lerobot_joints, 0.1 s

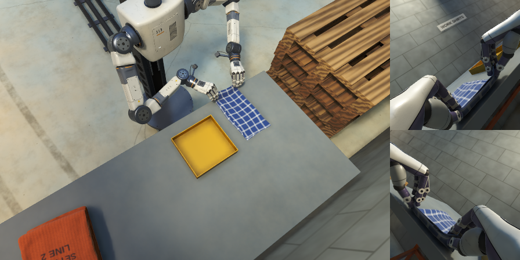R joints 42 22 -96 118 -39 -77 87, 441 73 836, 62 25 -74, 69 27 67, 0, tips 15 41 125, 22 54 126, 3 51 127, -13 47 122, -27 49 109. L joints -5 68 -34 120 79 8 -28, 462 206 835, 53 -41 -74, -58 46 -67, 0, tips 13 -36 125, 17 -50 125, 4 -51 127, -13 -47 122, -27 -49 110. Torso joints 662. Base. Camera 878 -531 2006, -28 29 -91, 68 73 2
{"right_j1.pos": 41.9, "right_j2.pos": 22.4, "right_j3.pos": -95.9, "right_j4.pos": 118.2, "right_j5.pos": -39.1, "right_j6.pos": -76.9, "right_j7.pos": 86.8, "right_grip.pos": 0, "right_thumb_x.pos": 15.4, "right_thumb_y.pos": 41.3, "right_thumb_z.pos": 125.2, "right_index_x.pos": 22.0, "right_index_y.pos": 54.0, "right_index_z.pos": 126.4, "right_middle_x.pos": 3.0, "right_middle_y.pos": 50.5, "right_middle_z.pos": 126.9, "right_ring_x.pos": -12.7, "right_ring_y.pos": 46.6, "right_ring_z.pos": 121.9, "right_little_x.pos": -27.5, "right_little_y.pos": 49.2, "right_little_z.pos": 109.4, "left_j1.pos": -4.5, "left_j2.pos": 68.0, "left_j3.pos": -33.5, "left_j4.pos": 119.7, "left_j5.pos": 79.4, "left_j6.pos": 8.3, "left_j7.pos": -28.4, "left_grip.pos": 0, "left_thumb_x.pos": 13.2, "left_thumb_y.pos": -36.4, "left_thumb_z.pos": 125.1, "left_index_x.pos": 17.0, "left_index_y.pos": -49.6, "left_index_z.pos": 125.1, "left_middle_x.pos": 4.1, "left_middle_y.pos": -50.8, "left_middle_z.pos": 126.6, "left_ring_x.pos": -12.7, "left_ring_y.pos": -46.9, "left_ring_z.pos": 122.0, "left_little_x.pos": -27.4, "left_little_y.pos": -48.9, "left_little_z.pos": 109.6, "t1.pos": 661.5, "forward.pos": 0.0, "left.pos": 0.0, "turn_left.pos": 0.0}

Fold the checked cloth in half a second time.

{"right_j1.pos": 44.1, "right_j2.pos": 22.1, "right_j3.pos": -93.2, "right_j4.pos": 119.8, "right_j5.pos": -32.5, "right_j6.pos": -77.8, "right_j7.pos": 83.3, "right_grip.pos": 0, "right_thumb_x.pos": 17.2, "right_thumb_y.pos": 64.3, "right_thumb_z.pos": 115.7, "right_index_x.pos": 20.2, "right_index_y.pos": 39.7, "right_index_z.pos": 120.4, "right_middle_x.pos": 4.4, "right_middle_y.pos": 41.4, "right_middle_z.pos": 122.3, "right_ring_x.pos": -12.7, "right_ring_y.pos": 46.5, "right_ring_z.pos": 122.0, "right_little_x.pos": -27.5, "right_little_y.pos": 49.1, "right_little_z.pos": 109.4, "left_j1.pos": -12.1, "left_j2.pos": 57.0, "left_j3.pos": -15.4, "left_j4.pos": 121.5, "left_j5.pos": 74.6, "left_j6.pos": -9.4, "left_j7.pos": -27.9, "left_grip.pos": 0, "left_thumb_x.pos": 17.8, "left_thumb_y.pos": -61.1, "left_thumb_z.pos": 115.4, "left_index_x.pos": 19.3, "left_index_y.pos": -36.1, "left_index_z.pos": 119.7, "left_middle_x.pos": 4.7, "left_middle_y.pos": -41.9, "left_middle_z.pos": 121.9, "left_ring_x.pos": -12.7, "left_ring_y.pos": -46.9, "left_ring_z.pos": 122.0, "left_little_x.pos": -27.5, "left_little_y.pos": -48.8, "left_little_z.pos": 109.6, "t1.pos": 661.4, "forward.pos": 0.0, "left.pos": 0.0, "turn_left.pos": 0.0}
